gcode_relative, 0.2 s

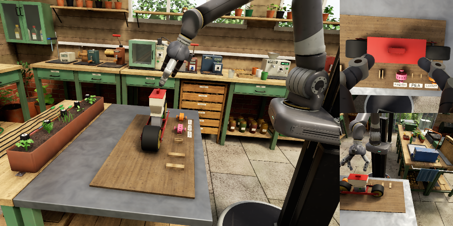R 648 93 292, 40 9 -91, 21 -98 -1, 76, tips 0 -51 176, 30 124 157, 0 49 178, -30 125 157. Camera 349 984 500, 26 -89 -37, -95 -30 6

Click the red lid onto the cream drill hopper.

G91 G1 X-26.8 Y-3.9 Z17.7 A0.0 B0.0 C0.0 S79.3
